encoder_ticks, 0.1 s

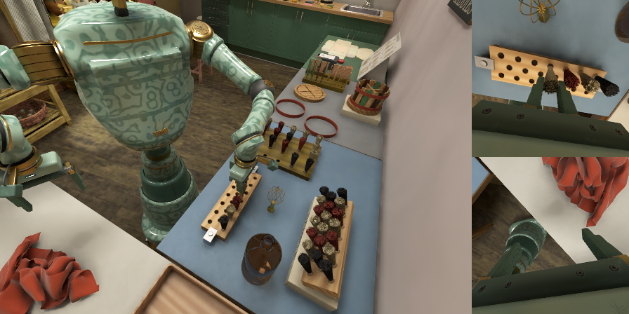R joints 118 83 -120 135 -123 100 -159, 313 -341 207, 1 0 -100, 0 -100 0, 110. L joints 68 26 -70 85 105 -117 119, 507 138 123, 1 0 -100, 44 -90 0, 24. Torso joints 414. Base. Camera 827 -158 710, -54 44 -72, 57 82 6
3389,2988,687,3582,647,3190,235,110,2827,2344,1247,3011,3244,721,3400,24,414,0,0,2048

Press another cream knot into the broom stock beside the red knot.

3389,2987,686,3582,647,3189,235,110,2826,2345,1247,3012,3244,721,3400,0,414,0,0,2048
